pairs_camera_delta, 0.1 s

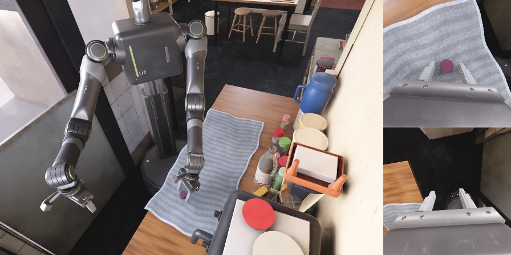R -405 298 859, 6 70 71, -87 -31 38, 60. L -36 306 1034, -24 80 55, -53 -58 61, 60. Camera 971, -6 -70 -71

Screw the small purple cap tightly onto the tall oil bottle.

R: position x=+2 y=+0 z=+1 rotation rx=+0.0 ry=-0.2 rz=-0.2 | L: position x=+0 y=-2 z=-2
